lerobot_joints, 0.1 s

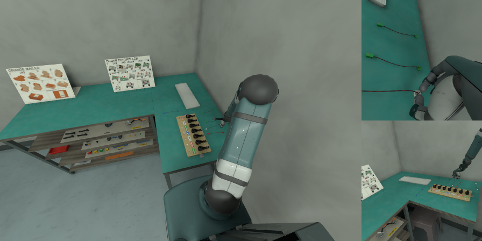R joints 35 35 118 -7 0, 498 -294 29, -3 2 -100, 81 -58 -4, 2, tips 18 34 107, 19 57 108, 7 45 65. Torso joints 618. Base. Head -14 49. Camera 16 153 746, 64 -16 -75, -25 -97 0
{"j1.pos": 35.5, "j2.pos": 34.8, "j3.pos": 117.6, "j4.pos": -7.2, "j5.pos": 0.0, "grip.pos": 2, "thumb_x.pos": 17.8, "thumb_y.pos": 33.5, "thumb_z.pos": 106.6, "index_x.pos": 18.7, "index_y.pos": 56.9, "index_z.pos": 107.8, "middle_x.pos": 6.8, "middle_y.pos": 44.7, "middle_z.pos": 64.6, "t1.pos": 617.6, "forward.pos": 0.0, "left.pos": 0.0, "turn_left.pos": 0.0, "pan.pos": -14.4, "tilt.pos": 49.0}

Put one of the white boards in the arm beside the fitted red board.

{"j1.pos": 34.7, "j2.pos": 28.1, "j3.pos": 117.7, "j4.pos": -0.5, "j5.pos": 0.5, "grip.pos": 0, "thumb_x.pos": 18.3, "thumb_y.pos": 36.6, "thumb_z.pos": 105.3, "index_x.pos": 19.5, "index_y.pos": 53.3, "index_z.pos": 106.3, "middle_x.pos": 6.8, "middle_y.pos": 44.7, "middle_z.pos": 64.5, "t1.pos": 617.6, "forward.pos": 0.0, "left.pos": 0.0, "turn_left.pos": 0.0, "pan.pos": -14.4, "tilt.pos": 49.0}
